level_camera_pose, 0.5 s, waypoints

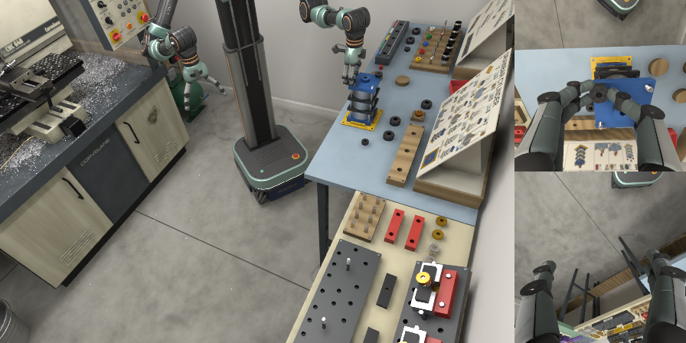R -315 769 1083, 7 99 -10, 91 -2 42, 126, tips 0 -75 146, 12 74 147, -12 74 147. L 245 819 1158, 0 100 0, 56 0 83, 18, tips 0 18 144, 12 -16 146, -12 -18 146. Base. Camera 1866, -11 74 66, 99 15 0
R421692521507599490591498542126t500500500i500500500m500500500 L561705539500600500556500583018t500500500i500500500m500500500 B500500500

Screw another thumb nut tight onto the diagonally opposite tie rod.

L562705539500600500599500484003t500486494i500510497m500512496
